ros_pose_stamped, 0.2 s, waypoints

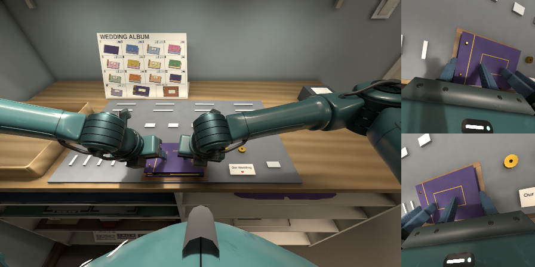R 406 15 50, 42 17 -89, -2 -98 -19, 52. L 404 142 51, 42 -16 -89, 0 -98 18, 52. Base. Head 0 44. Camera 112 0 434, 72 0 -69, 0 -100 0
right_pose: {position: {x: 0.4059, y: 0.0149, z: 0.0503}, orientation: {x: -0.972, y: 0.030, z: -0.215, w: 0.092}}
right_gripper: {position: 0.0516}
left_pose: {position: {x: 0.4043, y: 0.1421, z: 0.0515}, orientation: {x: 0.972, y: 0.021, z: 0.216, w: 0.086}}
left_gripper: {position: 0.0516}
base: {forward: 0.0000, left: 0.0000, turn_left: 0.000}
head: {pan: 0.001, tilt: 0.766}

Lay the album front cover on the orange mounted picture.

right_pose: {position: {x: 0.4059, y: 0.0206, z: 0.0515}, orientation: {x: -0.971, y: 0.028, z: -0.215, w: 0.104}}
right_gripper: {position: 0.0499}
left_pose: {position: {x: 0.4036, y: 0.1365, z: 0.0527}, orientation: {x: 0.971, y: 0.019, z: 0.216, w: 0.098}}
left_gripper: {position: 0.0499}
base: {forward: 0.0000, left: 0.0001, turn_left: 0.000}
head: {pan: -0.002, tilt: 0.767}
